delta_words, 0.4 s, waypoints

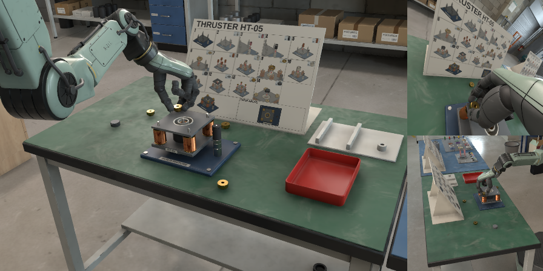R -98 456 1034, 0 100 1, 93 -1 36, 14, tips 19 40 148, 31 71 149, 7 76 150, -13 51 67. Base. Camera 565, -2 47 88, 100 5 0

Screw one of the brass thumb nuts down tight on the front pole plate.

R right 1 near 2 tipnear 1 cw 26 close 13t502526490i498489496m500482492r500500500 B500500500
